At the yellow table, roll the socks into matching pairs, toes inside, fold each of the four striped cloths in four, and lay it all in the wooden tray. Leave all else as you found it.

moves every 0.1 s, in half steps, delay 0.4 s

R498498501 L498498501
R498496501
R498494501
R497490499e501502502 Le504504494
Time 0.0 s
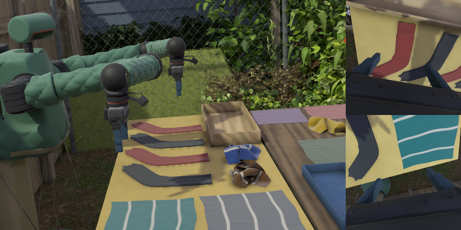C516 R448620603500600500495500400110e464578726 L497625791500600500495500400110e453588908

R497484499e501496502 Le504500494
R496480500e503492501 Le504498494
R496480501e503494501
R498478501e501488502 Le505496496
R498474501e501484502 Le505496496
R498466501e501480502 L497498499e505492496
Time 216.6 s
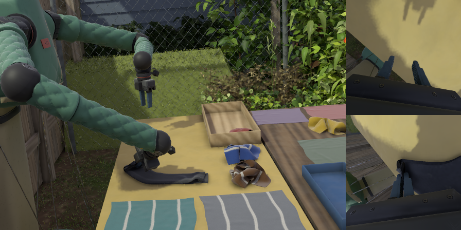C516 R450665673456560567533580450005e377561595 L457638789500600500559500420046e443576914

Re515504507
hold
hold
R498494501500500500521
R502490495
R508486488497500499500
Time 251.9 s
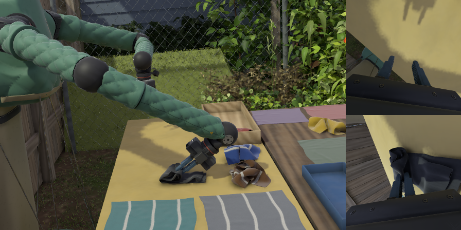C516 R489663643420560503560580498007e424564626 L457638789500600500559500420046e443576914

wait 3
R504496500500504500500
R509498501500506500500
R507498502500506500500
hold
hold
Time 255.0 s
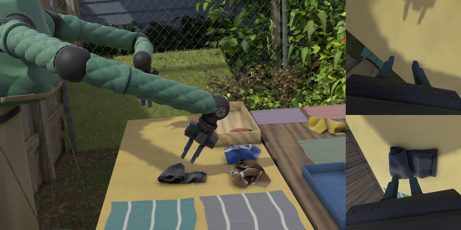C516 R498652642447585503585553495026e413553614 L457638789500600500559500420046e443576914

R475498503498500467500e448498470
R469498503498500467500
R463500505498500465500
R457502505498500465500
R453504505498500465500
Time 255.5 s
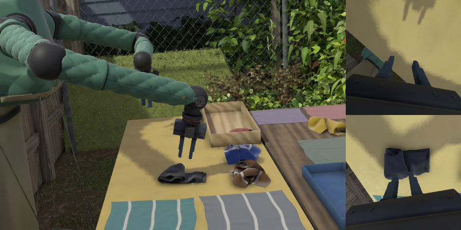C516 R496649642480598501598520495026e397548602 L457638789500600500559500420046e443575914

R463502503498500473500
R472502504499500481500
R487500505501500491500
hold
hold
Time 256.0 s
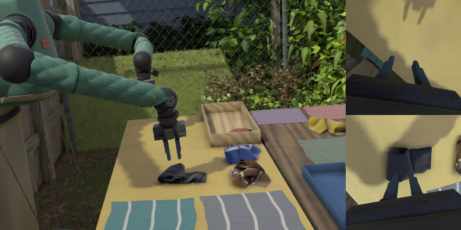C516 R486651642511599499599489495026e376547593 L457638789500600500559500420046e443576914

hold
R491502505499506496522
R486508509498514494500
R481516511498522494500
R481522511497528492500
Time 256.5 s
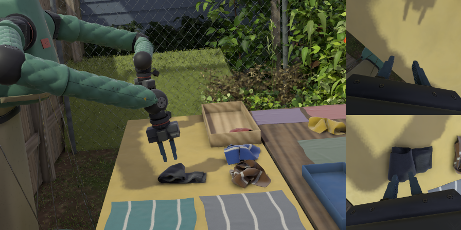C516 R484651643517599499598483494026e370547590 L457638789500600500560500420046e443576914

R483526511497530491500
R487526511498528490500e517510506
R492526507499524492500
R495526504498520494500
R496530501499512498500
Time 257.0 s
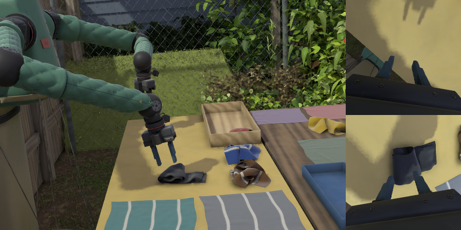C516 R480656645522597494595478478048e369548590 L457638789500600500559500420046e443576914

R500526500
R502522499
R503514501
R501504502
hold
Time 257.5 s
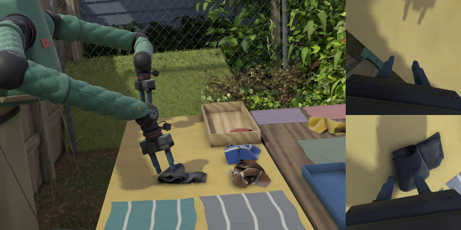C516 R479664646525596490588473462048e371551591 L457638789500600500559500420046e443576914

hold
R498498501
hold
R499500503
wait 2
R500498500
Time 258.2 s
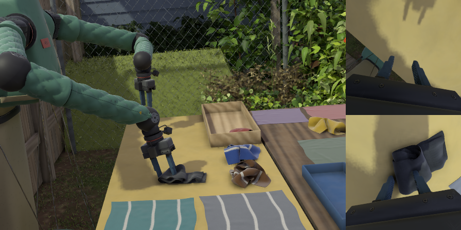C516 R480667645525596490588473462048e372552592 L457638789500600500559500420046e443576914

R500500500
hold
hold
R498498501500500500460
R500498500495500493460
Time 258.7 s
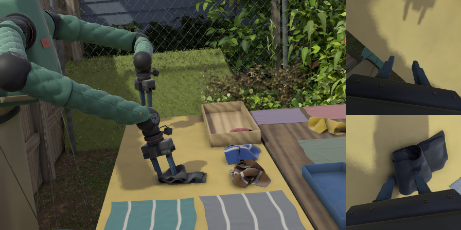C516 R480667645525596490588473462048e372552592 L457638789500600500559500420046e443576914

R502498499491500482460
R501500502491500482464
hold
R499500503
hold
hold
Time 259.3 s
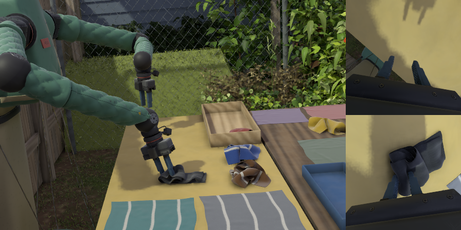C516 R481668645529595488587469463026e371553591 L457638789500600500559500420046e443576914

hold
hold
hold
hold
R499492503502498506500
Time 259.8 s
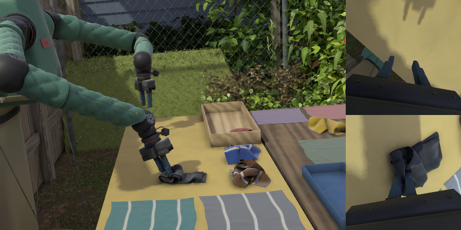C516 R481667645534593485585462463011e371553591 L457638789500600500559500420046e443576914

R501484502506498515500
R503476501509496524500
R505472502511496530500
R508466504514494531500
R507468502514494533500
R506472500512494532500
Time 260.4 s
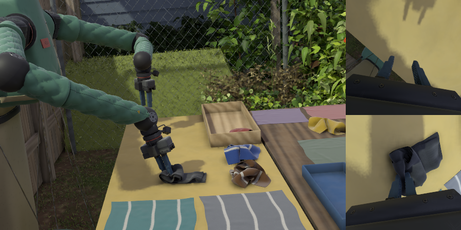C516 R481666645530594487587467464011e371552591 L457638789500600500559500420046e443576914

R509476501510492533500
R511480502510490533500
R513480501510488533500e571504531
R515482501508488533500e577504535
R517482500507488531500
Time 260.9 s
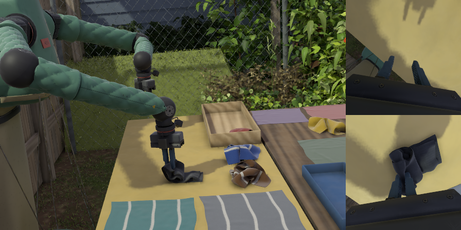C516 R483659645501600499594499467010e378550594 L457638789500600500559500420046e443576914

R517486500508488533500
R519486499507488531500
R519490499507488531500
R519494499507486531500
R522500501505484530500
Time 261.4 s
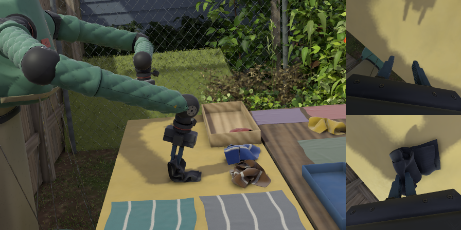C516 R488655644471596506593530478010e393550600 L457638789500600500559500420046e443576914

R523504500500484530500
R525510499500484530500e596530582
R528514500501482532500
R528514500500482528500
R525518499501484525500
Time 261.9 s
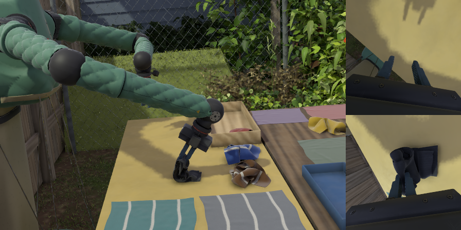C516 R494655644445583506583556491010e409554611 L457638789500600500559500420046e443576914

R523518498499484522500
R521520499499486515500
R517516500497490510500
R511510500498492507500
R504504500
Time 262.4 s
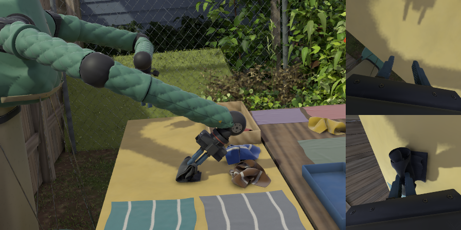C516 R501660643425566498566575503010e428562630 L457638789500600500559500420046e443576914

R498500501
hold
hold
R506494504500500500516
R515492505499500498500
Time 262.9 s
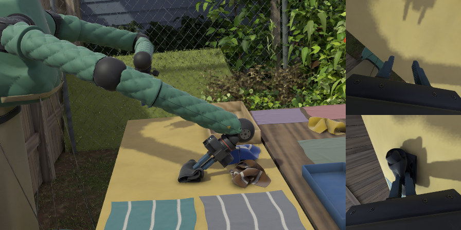C516 R505663643420560492560580507010e436568642 L457638789500600500559500420046e443576914

R525488505500500494500
R531482503501500491500
R527476505500500487500
R517474505500502483500
R504470500502504476500e494476477
R497466499502504471500e476466458
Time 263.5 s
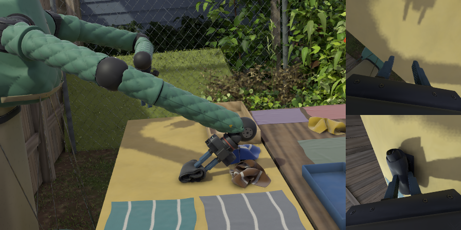C516 R509663643422562491561579506026e438568644 L457638789500600500559500420046e443576914

R496464501501506468500e469466452
R497464503501506468500
R496468501503506467500
R497472503503506467500
R496482501503508467500
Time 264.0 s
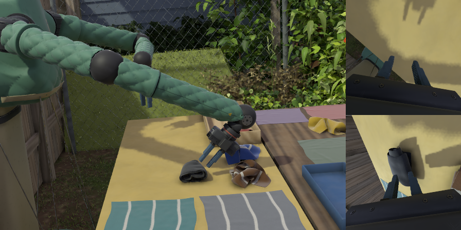C516 R513657644434574494574567506026e434560635 L457638789500600500559500420046e444576914

R494488502501508468500
R488492502501508468500
R482494504499508468500e455492465
R475498503498508467500e450492463
R472496504498508467500
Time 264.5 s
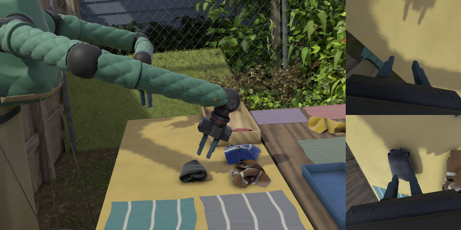C516 R513650644458591498591542502026e420552619 L457638789500600500560500420046e443576914

R465498504499508468500
R462496506499508468500
R458498507499508468500
R457498505497506469500
R463498505497504475500
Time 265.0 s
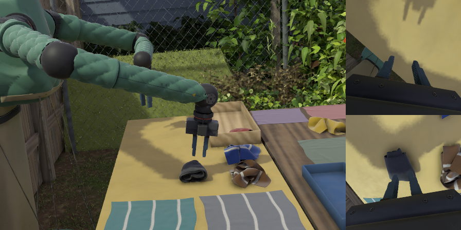C516 R508650644486599499599514495026e403548606 L457638789500600500559500420046e443575914

R472498506500504483500
R485498506501502491500
hold
hold
hold
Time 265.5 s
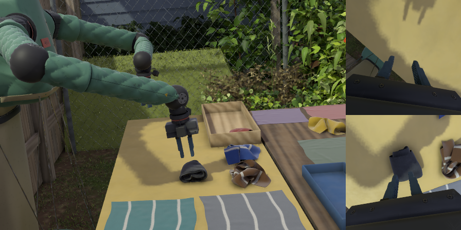C516 R498650645513599497599487490026e384547596 L457638789500600500560500420046e443575914

R496502501499502498522
R492510503500502494500
R491522503499500492500
R491528503499500492500e510510505
R492530503499502492500
